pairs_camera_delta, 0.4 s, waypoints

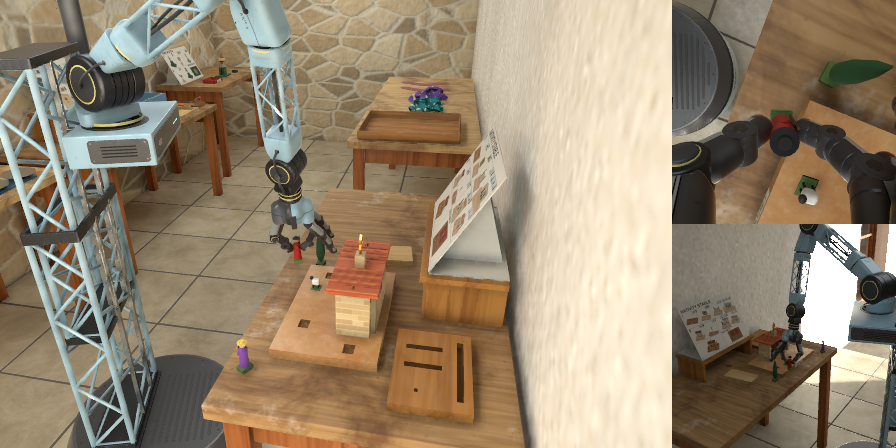R -110 59 1413, 4 73 68, 99 -12 8, 16, tips 0 -22 175, 30 99 175, 0 18 178, -30 99 175. Camera 789, -2 -90 -45

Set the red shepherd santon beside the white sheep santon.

position x=+34 y=-75 z=-44 rotation rx=-5.7 ry=+17.6 rz=+9.1 grip=-15 thumb thumb_x=+0 thumb_y=+9 thumb_z=-3 index index_x=+0 index_y=+0 index_z=+0 middle middle_x=+0 middle_y=-14 middle_z=-5 ring ring_x=+0 ring_y=-1 ring_z=+0
